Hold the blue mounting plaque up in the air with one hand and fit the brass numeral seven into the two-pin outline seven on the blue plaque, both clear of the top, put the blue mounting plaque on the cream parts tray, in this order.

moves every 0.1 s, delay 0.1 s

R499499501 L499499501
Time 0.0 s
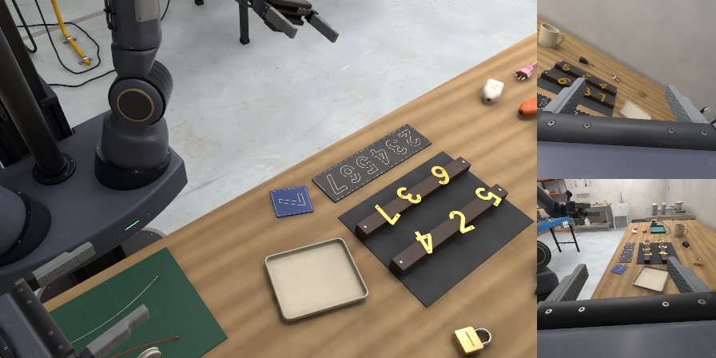C550 R455632321571507570570499429110e368582324 L525627444558507419428457445110e445571455

R500501505500501501500 L500501498501502499500
R502503511499502502500 L502505494503504498500
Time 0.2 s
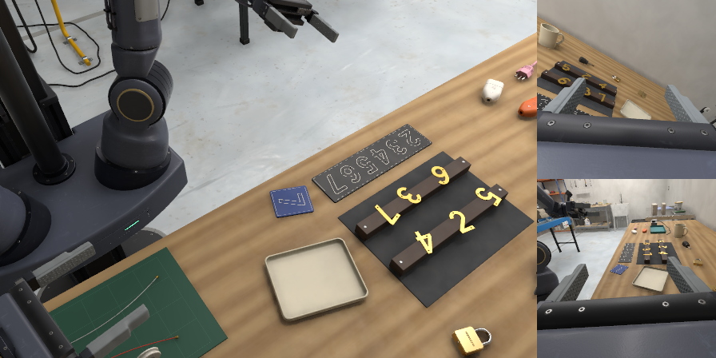C550 R455632322572507570570500428110e367582325 L525627444557507418427458446110e446571455

R505505519498503503500 L505509489506507498500
R507507526498504504500 L507511486508509497500
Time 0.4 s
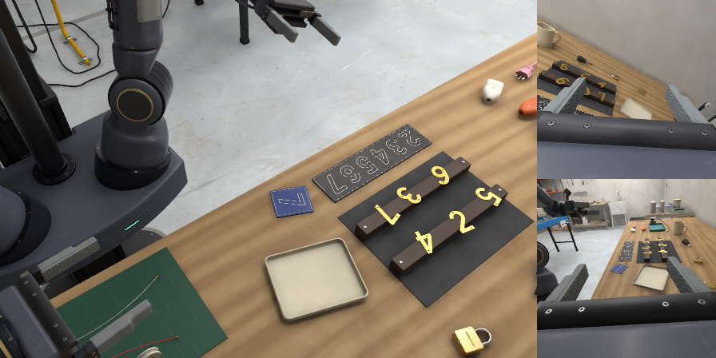C550 R456633324572509568569500427110e367581325 L525628442554509417425460447110e447571455

R509509532497505505500 L509514482509511496500
R510511535497506505500 L510516479510513496500
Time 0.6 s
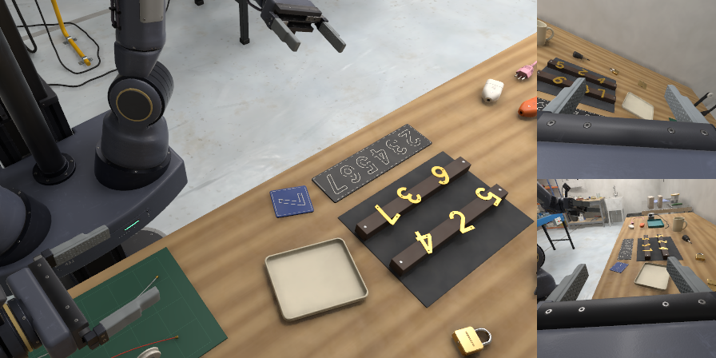C550 R459635332575514565565501424110e365579330 L528632438546514413419467452110e453572455

R511512537497506506500 L510517479511514496500
R512513537497506506495 L510517478512514495494
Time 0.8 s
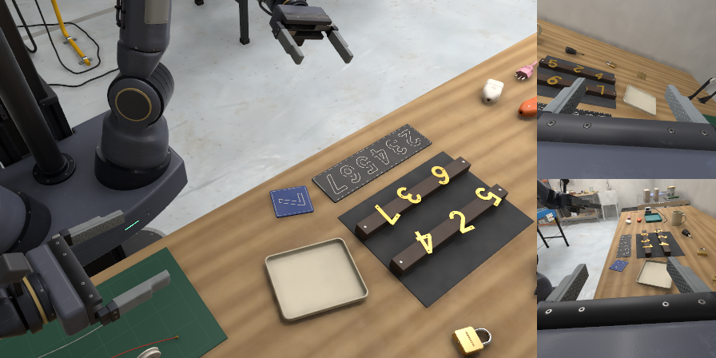C550 R461637338577517562563502422110e364578331 L530635434540519410415471456110e455573455

R514514534496506506500 L510517479511513495500
R515515534496506506491 L510518479511513495484
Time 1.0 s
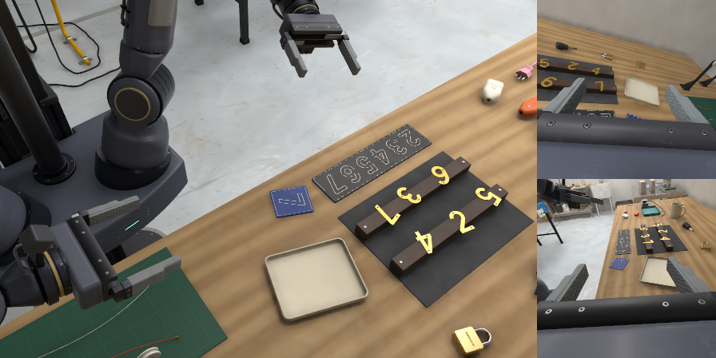C550 R464640346578522558559503419110e363576334 L532638429531525408410478463110e460574454

R516517533497506506500 L510518480511514496500
R517518531497507506495 L510517480512514496474
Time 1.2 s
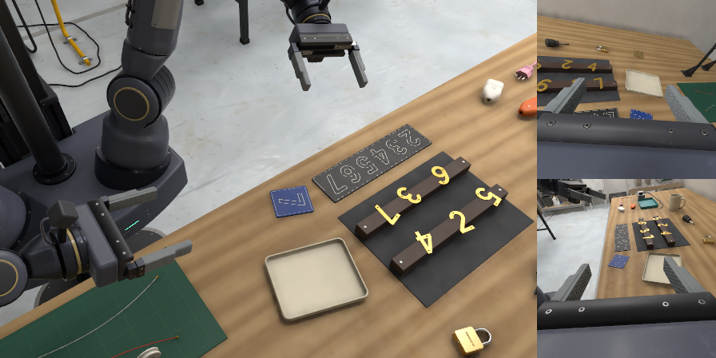C550 R468645355580528553554503416101e365575337 L536644423520534408405485474099e467576452

R518519530497506506500 L510517480512513495500
R518519530497506506500 L510517480511513495490
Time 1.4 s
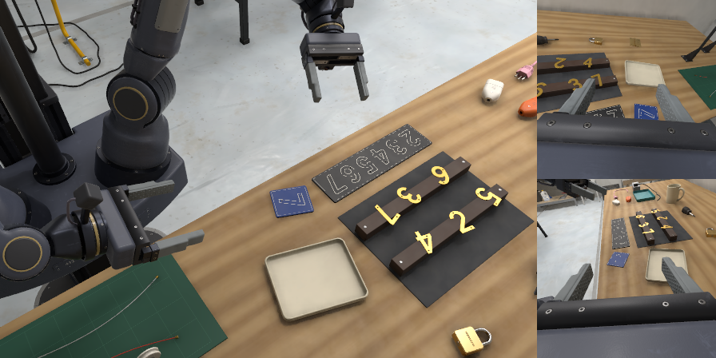C550 R472648360581532549551504414096e367575337 L537646420514540409403489480084e470576452

R519520528497506506500 L510517480511513495500
R519520527497506505500 L510517481511514495500
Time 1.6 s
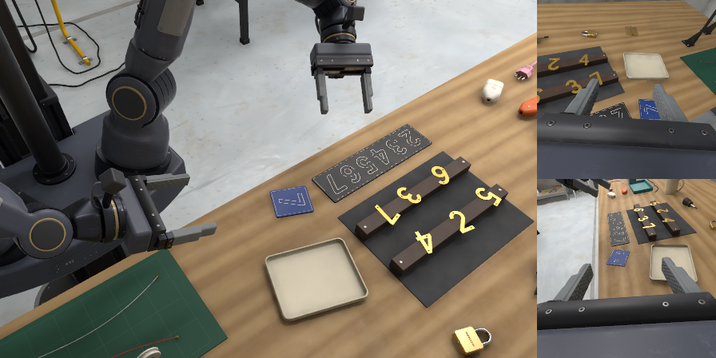C550 R477654368582538544546504411096e374576338 L541651415505549413400495492074e476578449

R520521527497506505500 L511517481512514496500
R521522525497506506500 L511517481512513496500
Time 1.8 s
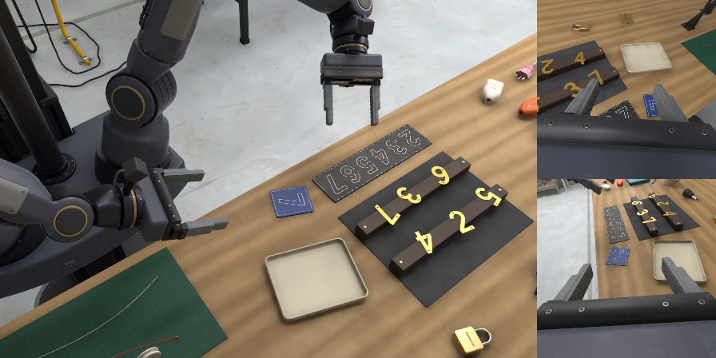C550 R482658374582542539542504409096e382576341 L543655410497556417400498502074e480580446

R522522525497506506500 L511517481511513495500
R522522523497506505500 L511517482511514495500
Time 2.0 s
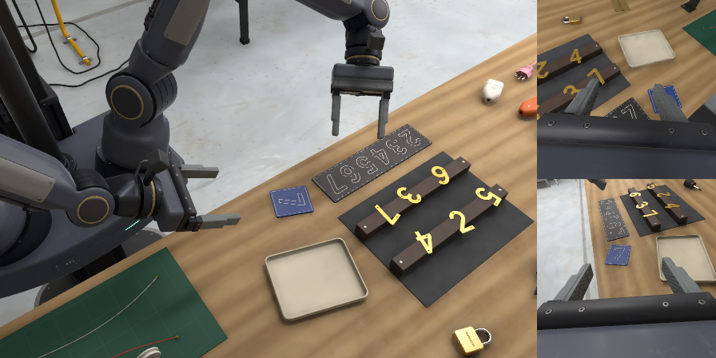C550 R486662378581546536539504408096e386576343 L545658407492562422400500510074e482581445

R521521522497506504500 L511517482511514495500
R520521520497505504500e529506546 L511517482511513495500
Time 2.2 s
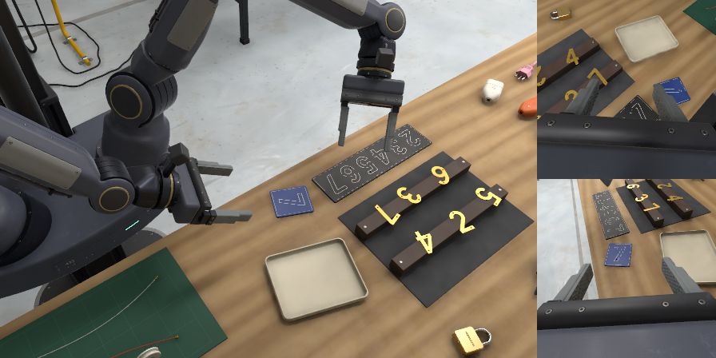C550 R492669384581550530534503406096e397577355 L549663402485570430403503523074e489585439

R519520519498505504500e527508549 L511517481512513495500
R519519517498505504500e523510547 L511517482512513495500
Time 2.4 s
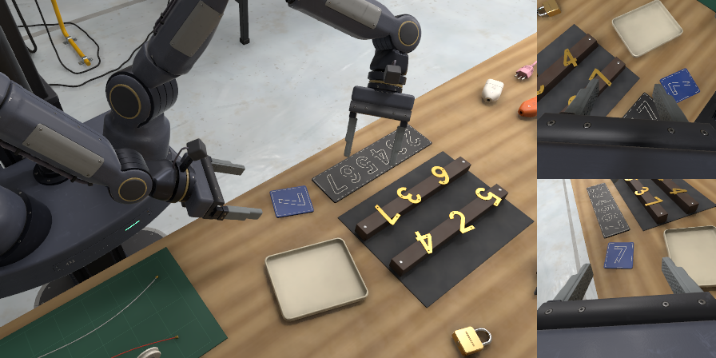C550 R495672387580553528531502405096e400578360 L551667399482575436405504531074e491586437

R518519515498505504500e520513546 L511518482511514495500
R518519514498504504500e518516544 L512519482511514495500
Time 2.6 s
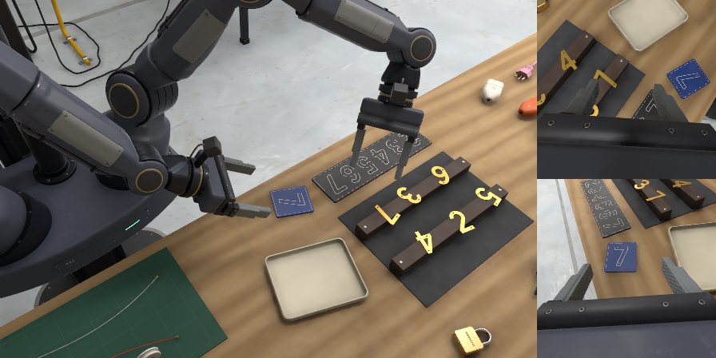C550 R501678392579556523527502404096e407582375 L554672394478582447410504543074e496591430

R517518514498504503500e516516539 L512518483511513496500
R514516512498504503500e513516532 L510516486509511496500
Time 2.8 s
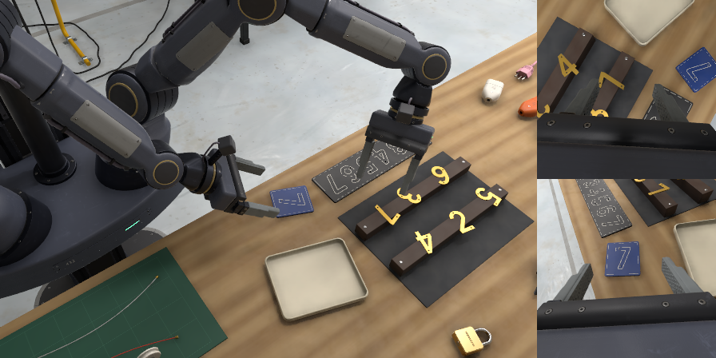C550 R504681394578558521525501403096e409584380 L557675391476586454414503551074e498593427

R511513511498503502500e510514526 L508513488508509496500
R509510509499502501500e508512519 L506510490506507497500
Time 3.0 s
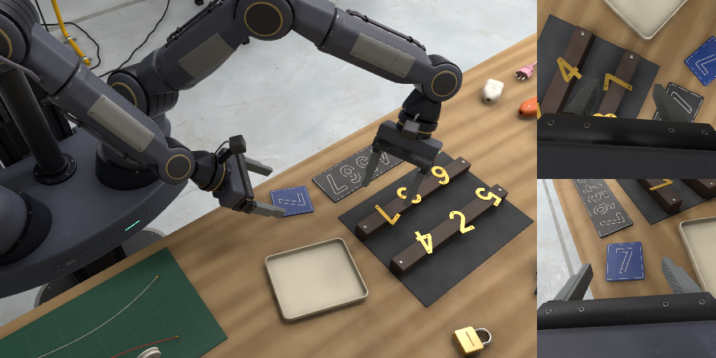C550 R507685397578561518522501403096e412587387 L559678388475589462418501557074e501597422

R505506505500501501500e505508511 L503506494504504498500
Re503503504 L501502498502502499500
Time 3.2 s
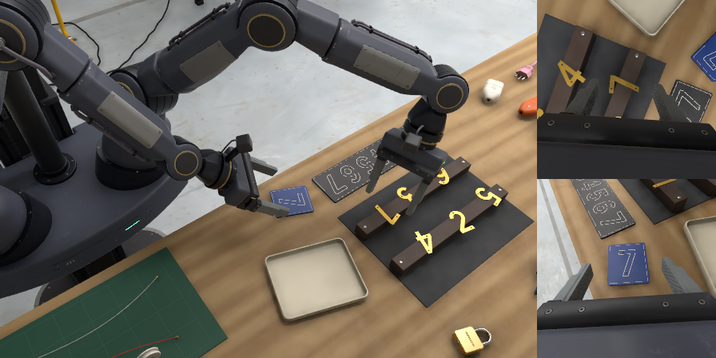C550 R509687398577562517521500402096e414590392 L561681386475591468421500562074e503600418

hold
hold
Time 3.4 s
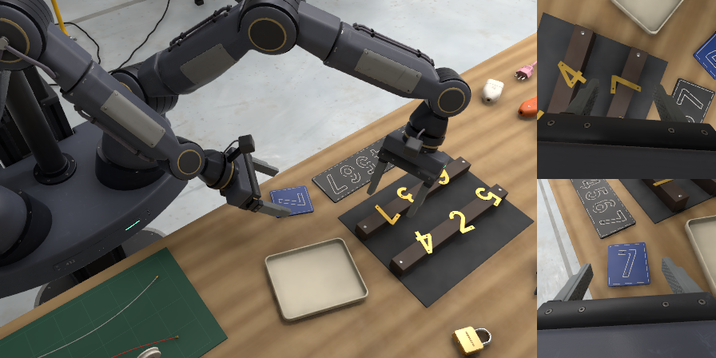C550 R509687398577562517521500402096e414590392 L561681386475591468422500562074e503601418

hold
hold
hold
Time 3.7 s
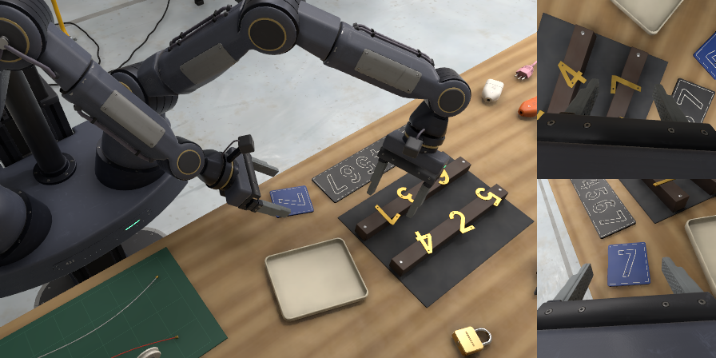C550 R509687398577562517521500402096e414590392 L561681386475591468422500562074e503601418

R498498500 L497498501
hold
hold
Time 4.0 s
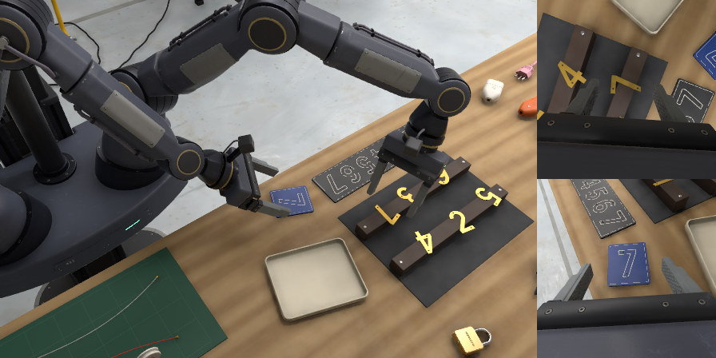C550 R509687398577562517521500402096e414590392 L561681386475591468421500562074e503600418

hold
R499502500499500500496 L499502499500500500497
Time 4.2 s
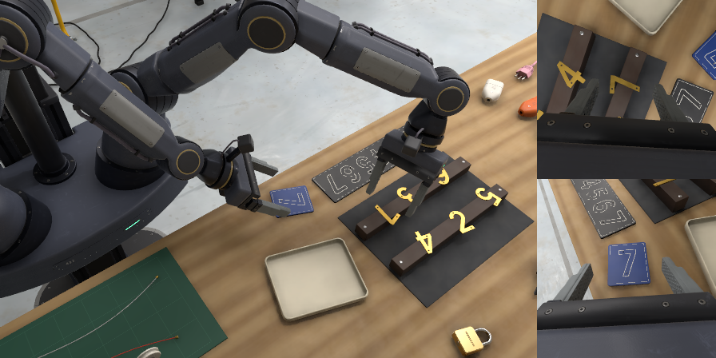C550 R509687398577562517521500402096e414590392 L560681386475591468421500562074e502600418

R498506500499501500490 L498506498
R498509500e504509513 L498509498
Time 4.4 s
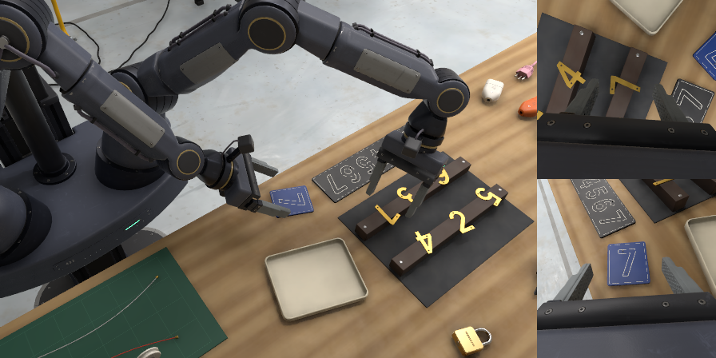C550 R509688398577562516521500402096e414590393 L560682386475591468421500562074e503600418

R498511499e505510513 L498510499
R499510499e505510512 L498510499
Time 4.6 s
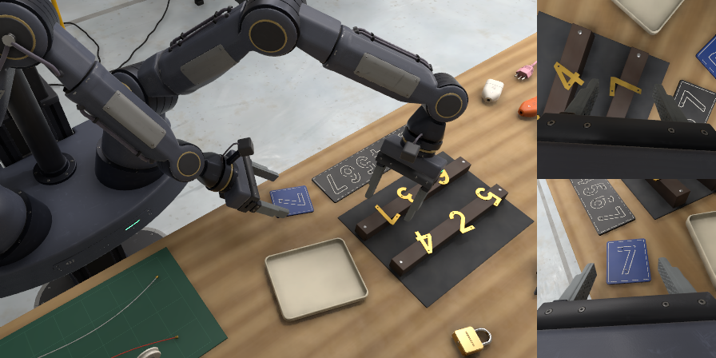C550 R509690398577562516520500402086e415592395 L560684386475591468421500562072e503601417

R499509500 L498509499500500500493
R499506500 L499506500
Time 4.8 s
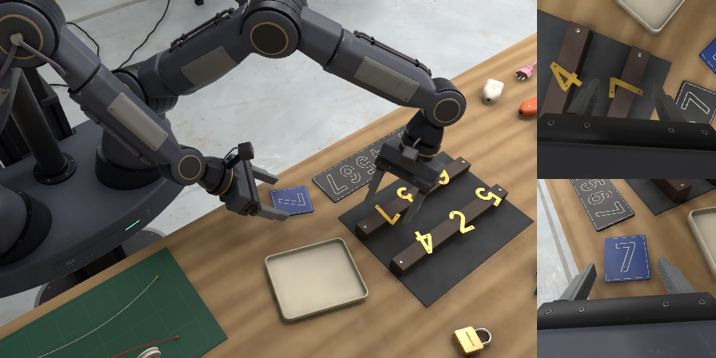C550 R509692398577562516520500402086e416594398 L560686385475591468421500562065e504602417

R498504500 L499504500
hold
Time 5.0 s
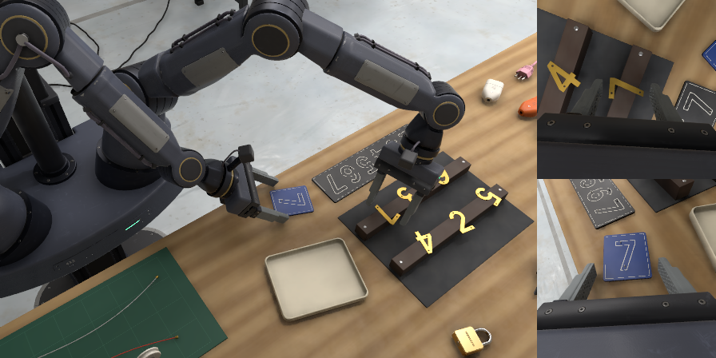C550 R509694398577562516520500402086e416595399 L560688385475591468421500562064e504603417

hold
R499500500 L499499501
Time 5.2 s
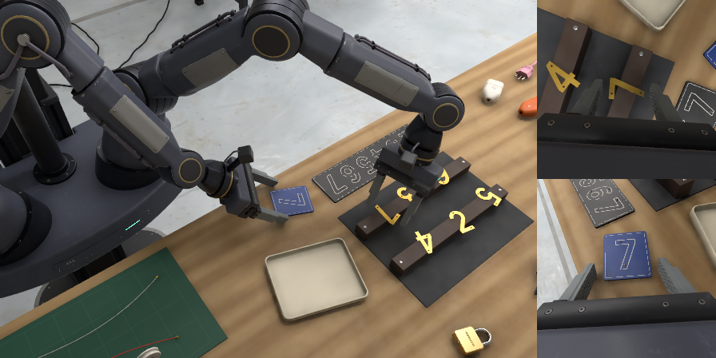C550 R509694398577562516520500402086e417596400 L560688385475591468421500562064e504603417

R499500500500500500460 L499499501500500500460
R499499500500500500460 L499499500500500500460
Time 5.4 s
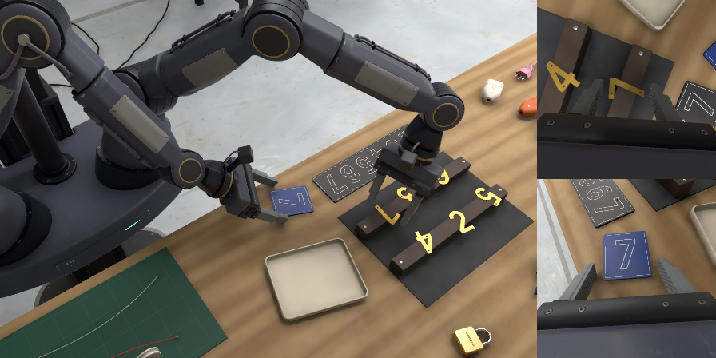C550 R509694398577562516520500402086e417596400 L560688386475591468421500562064e504603417

R499499500500500499460 L498499500500500500460
L498499500500500500460
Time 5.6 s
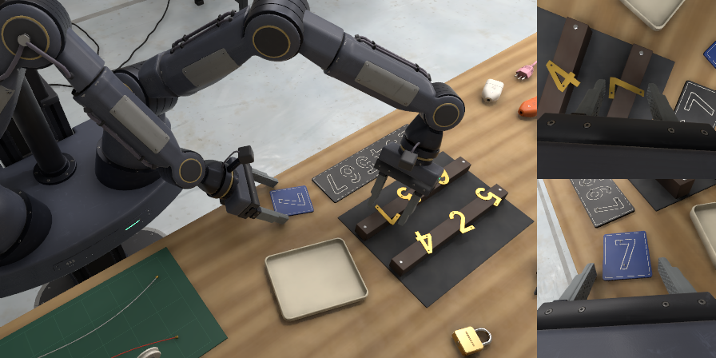C550 R509694398577562516520500402085e417596400 L560688385474591468421500562051e504603417

R498499500500500500460 L499499500500500500490
R499499500500500500490 L499499500500500500490
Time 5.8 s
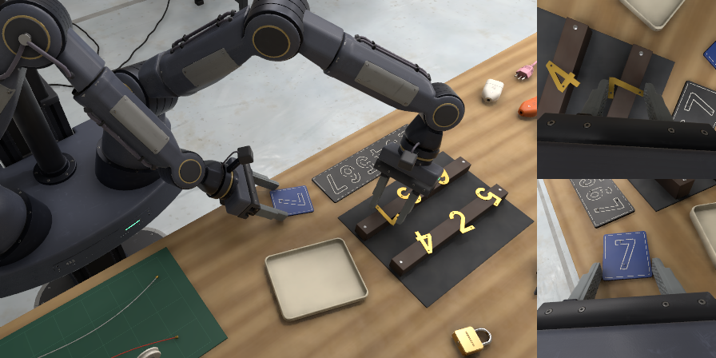C550 R509694398577561516520499402069e417596400 L560688385474591468421500562049e504603417

R499499500500500500490 L499499500500500500490
R499499500500500500490
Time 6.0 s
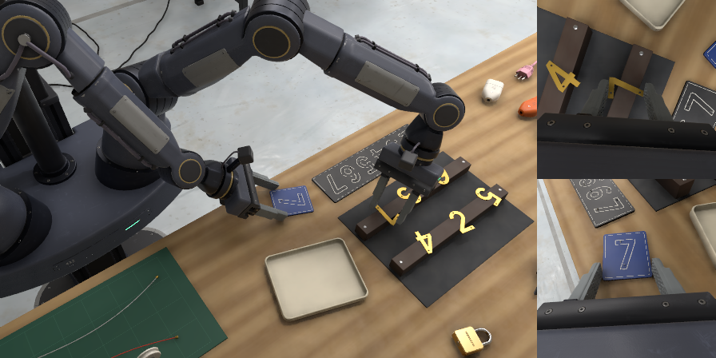C550 R509694398577562516520499402069e417596400 L560688385474591468422499562049e504603417

hold
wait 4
R499495500 L498495500500500499500
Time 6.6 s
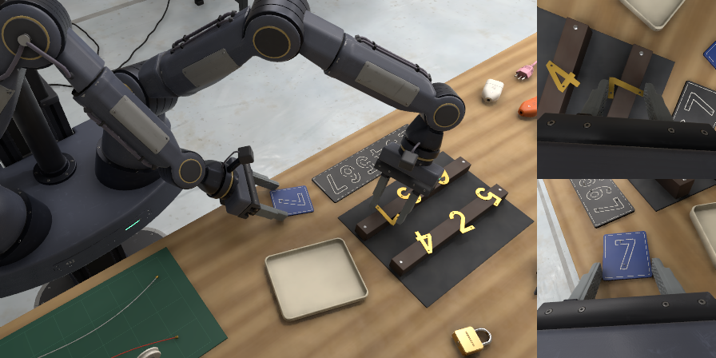C550 R509694398577562516520500402069e417596400 L560688385474591468422499562049e505603417

R498489500 L497490500
R497483497 L493484500500498499500
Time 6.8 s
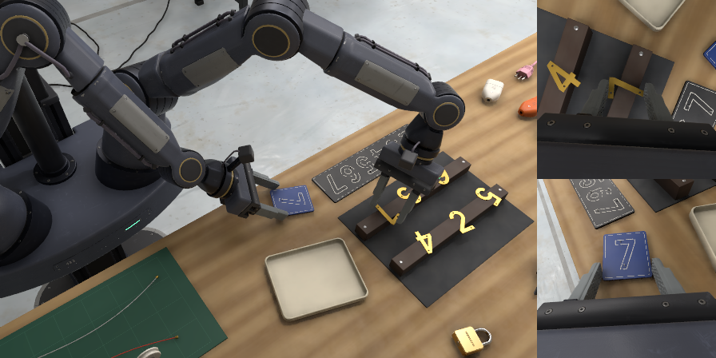C550 R509692398577562516520500402069e416594399 L560686385475591468421500562049e504602417

R496480493 L488480499500495500500
R494475488 L482474497499492500500
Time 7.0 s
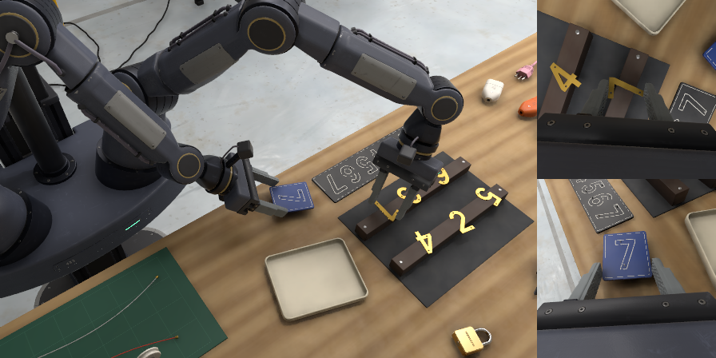C550 R508689397577562516520499402069e415593397 L559684385476592468420500560049e502600417

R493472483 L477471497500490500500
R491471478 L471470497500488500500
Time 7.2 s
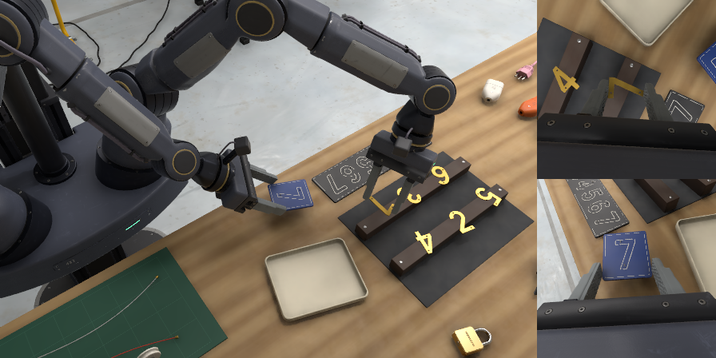C550 R507682393577562516520499402069e411586389 L553676384479591465415500553049e495592420

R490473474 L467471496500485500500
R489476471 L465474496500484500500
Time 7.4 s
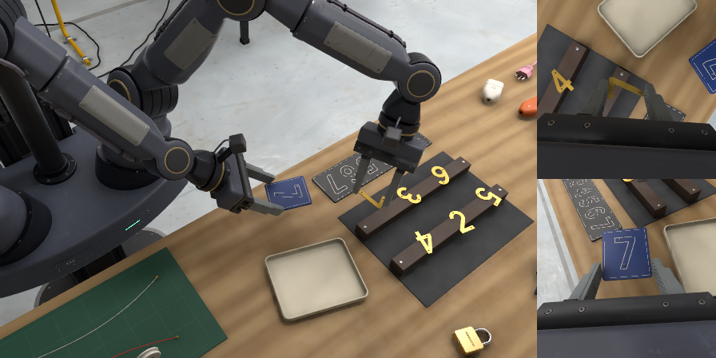C550 R506678389577562516520499402069e409584386 L548672384482591463411501546049e491588422

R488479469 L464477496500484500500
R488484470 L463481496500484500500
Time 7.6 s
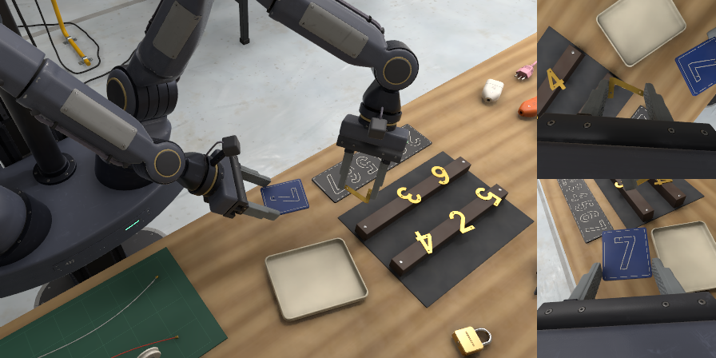C550 R503673382577562516520500402069e405580377 L541667383486591461406501535049e483582426

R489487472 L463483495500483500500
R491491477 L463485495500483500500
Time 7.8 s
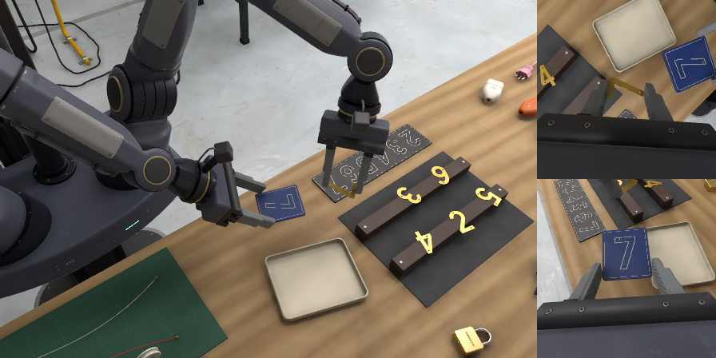C550 R501670376577562516520500402069e401578368 L533663382491591460403501523049e475577432

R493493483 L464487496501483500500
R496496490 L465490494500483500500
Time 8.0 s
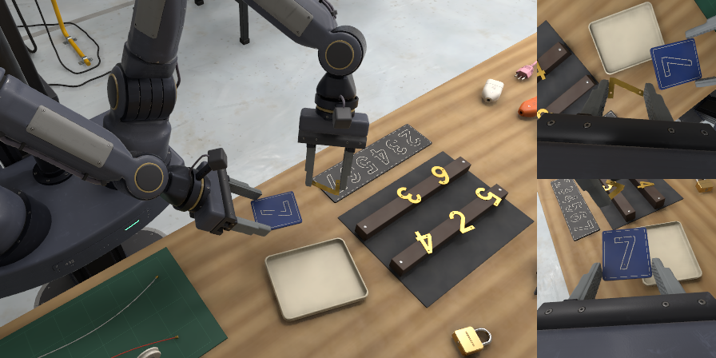C550 R500668371577562516520500402069e399577362 L525660381497591459400501510049e468574439

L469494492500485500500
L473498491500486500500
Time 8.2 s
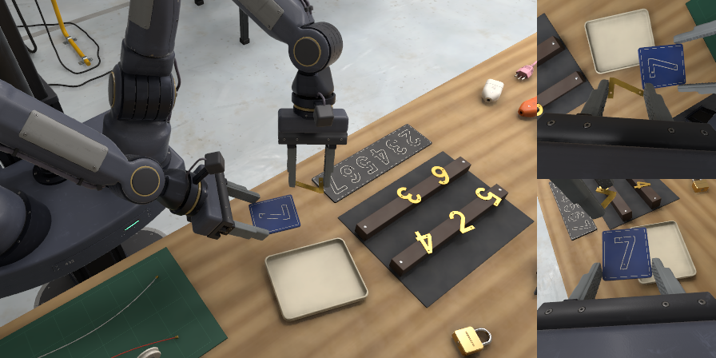C550 R499668370577562516520499402069e397577358 L517658379503591459400501495049e462573451

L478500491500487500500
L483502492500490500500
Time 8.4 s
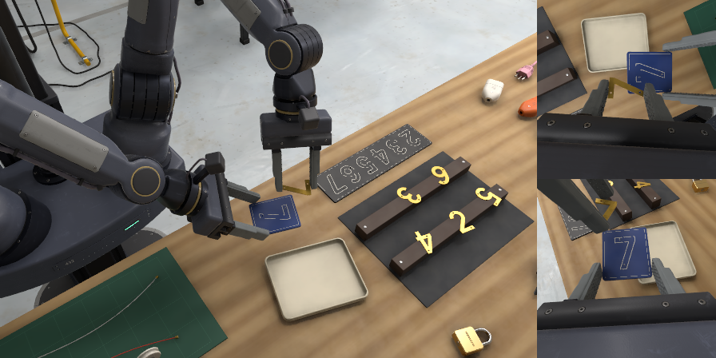C550 R499668370577562516520500402069e397577358 L513658377506591459401501488049e461573453

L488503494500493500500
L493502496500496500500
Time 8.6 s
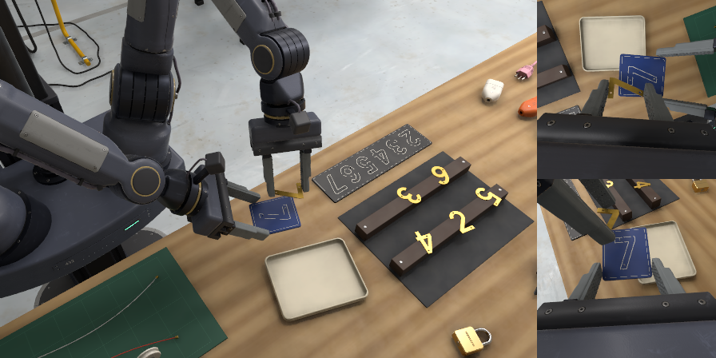C550 R499668370577562516520500402069e398577358 L510659375509591460402501480049e460574455

L497500499
hold
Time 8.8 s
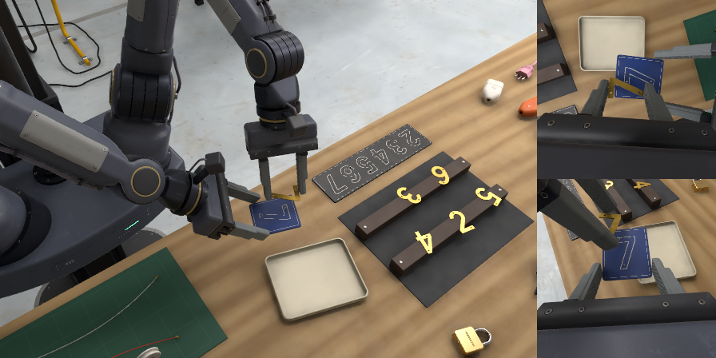C550 R499668370577562516520500402069e398577358 L509660375509591460402501479049e460574455

hold
R498500501501500501500 L496501498498500500500
R498500501500500503500 L494503494495500500500
